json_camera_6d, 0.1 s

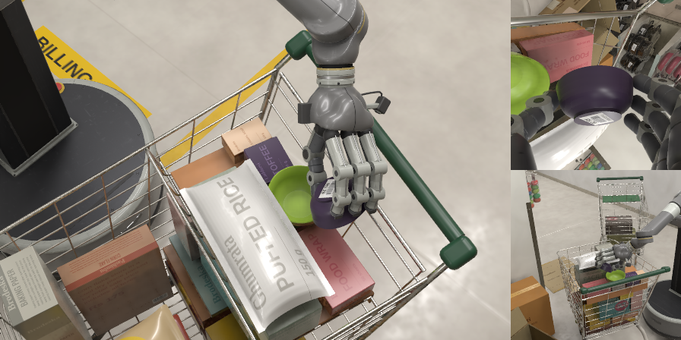R 130 39 1156, 3 98 21, 42 18 -89, 91, tips 0 -59 176, 30 54 178, 0 55 178, -30 53 178. Camera 2085, 0 -49 -87
{"arm": {"position": [0.130, 0.039, 1.156], "rotation": [0.906, -0.115, 0.406, 0.421, 0.181, -0.889], "gripper": 0.091, "thumb": [0.000, -0.059, 0.176], "index": [0.030, 0.054, 0.178], "middle": [0.000, 0.055, 0.178], "ring": [-0.030, 0.053, 0.178]}}

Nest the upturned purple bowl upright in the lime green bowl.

{"arm": {"position": [0.128, 0.032, 1.158], "rotation": [0.960, -0.064, 0.272, 0.279, 0.180, -0.943], "gripper": 0.077, "thumb": [0.000, -0.055, 0.176], "index": [0.030, 0.052, 0.178], "middle": [0.000, 0.053, 0.178], "ring": [-0.030, 0.052, 0.178]}}
